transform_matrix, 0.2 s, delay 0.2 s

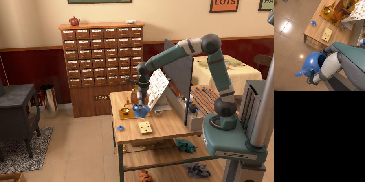R 510 -2 342, -6 60 -80, 6 -80 -60, 84, tips 15 -1 124, 21 99 126, 4 96 126. Base. Camera 326 1065 974, 17 -89 -43, -98 -18 -1
matrix: 0.997 0.062 -0.056 0.510 0.083 -0.796 0.600 -0.002 -0.007 -0.603 -0.798 0.342; gripper: 0.084; thumb: 0.015 -0.001 0.124; index: 0.021 0.099 0.126; middle: 0.004 0.096 0.126
base: 0.000 0.000 0.000

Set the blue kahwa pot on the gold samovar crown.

matrix: 0.997 0.062 -0.055 0.509 0.083 -0.796 0.600 -0.003 -0.007 -0.603 -0.798 0.343; gripper: 0.069; thumb: 0.017 0.012 0.125; index: 0.020 0.094 0.127; middle: 0.004 0.093 0.126
base: -0.001 0.000 -0.249
